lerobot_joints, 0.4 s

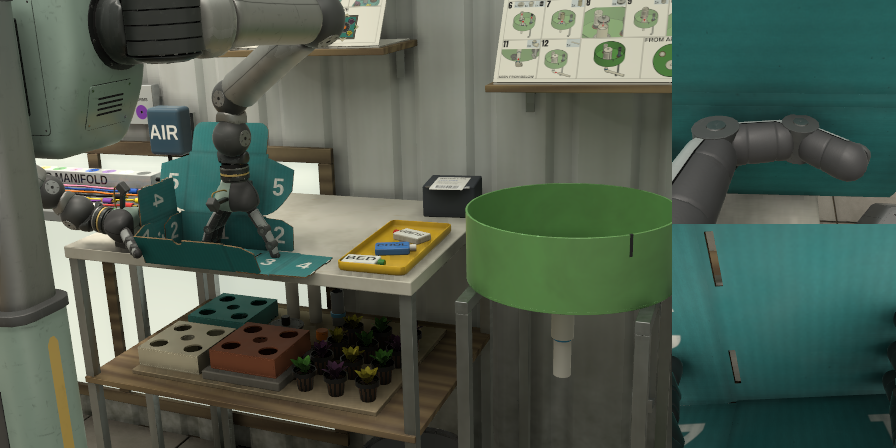R joints 90 16 -122 98 -58 -5 78, 465 -69 837, 0 1 -100, -5 100 1, 126, tips 0 -77 145, 23 75 146, 0 74 146, -23 74 147. L joints 40 54 -90 88 -6 46 122, 435 95 857, 6 -98 -17, -100 -5 -8, 126, tips 0 98 131, 23 22 97, 0 -80 145, -23 -76 147. Torso joints 801. Base. Camera -975 -1035 1371, 85 44 -28, 44 -89 -6
{"right_j1.pos": 89.6, "right_j2.pos": 16.0, "right_j3.pos": -121.7, "right_j4.pos": 98.1, "right_j5.pos": -58.0, "right_j6.pos": -4.9, "right_j7.pos": 77.7, "right_grip.pos": 100, "right_thumb_x.pos": 0.0, "right_thumb_y.pos": -76.6, "right_thumb_z.pos": 144.5, "right_index_x.pos": 23.0, "right_index_y.pos": 74.7, "right_index_z.pos": 146.4, "right_middle_x.pos": 0.0, "right_middle_y.pos": 74.4, "right_middle_z.pos": 146.4, "right_ring_x.pos": -23.0, "right_ring_y.pos": 74.5, "right_ring_z.pos": 146.5, "left_j1.pos": 40.4, "left_j2.pos": 53.8, "left_j3.pos": -89.5, "left_j4.pos": 87.8, "left_j5.pos": -6.0, "left_j6.pos": 46.0, "left_j7.pos": 121.5, "left_grip.pos": 100, "left_thumb_x.pos": 0.0, "left_thumb_y.pos": 98.4, "left_thumb_z.pos": 130.7, "left_index_x.pos": 23.0, "left_index_y.pos": 22.3, "left_index_z.pos": 97.5, "left_middle_x.pos": 0.0, "left_middle_y.pos": -80.1, "left_middle_z.pos": 144.7, "left_ring_x.pos": -23.0, "left_ring_y.pos": -75.7, "left_ring_z.pos": 146.8, "t1.pos": 800.5, "forward.pos": 0.0, "left.pos": 0.0, "turn_left.pos": 0.0}

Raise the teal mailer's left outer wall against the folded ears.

{"right_j1.pos": 88.7, "right_j2.pos": 15.1, "right_j3.pos": -122.2, "right_j4.pos": 96.8, "right_j5.pos": -57.7, "right_j6.pos": -5.1, "right_j7.pos": 77.3, "right_grip.pos": 94, "right_thumb_x.pos": 0.0, "right_thumb_y.pos": -62.5, "right_thumb_z.pos": 149.6, "right_index_x.pos": 23.0, "right_index_y.pos": 69.3, "right_index_z.pos": 148.4, "right_middle_x.pos": 0.0, "right_middle_y.pos": 72.2, "right_middle_z.pos": 147.5, "right_ring_x.pos": -23.0, "right_ring_y.pos": 71.5, "right_ring_z.pos": 147.5, "left_j1.pos": 38.8, "left_j2.pos": 54.3, "left_j3.pos": -88.4, "left_j4.pos": 89.2, "left_j5.pos": -4.7, "left_j6.pos": 44.3, "left_j7.pos": 122.7, "left_grip.pos": 100, "left_thumb_x.pos": 0.0, "left_thumb_y.pos": 98.4, "left_thumb_z.pos": 131.0, "left_index_x.pos": 23.0, "left_index_y.pos": 21.3, "left_index_z.pos": 97.8, "left_middle_x.pos": 0.0, "left_middle_y.pos": -75.6, "left_middle_z.pos": 146.9, "left_ring_x.pos": -23.0, "left_ring_y.pos": -73.0, "left_ring_z.pos": 147.7, "t1.pos": 799.7, "forward.pos": -0.1, "left.pos": 0.0, "turn_left.pos": 0.0}
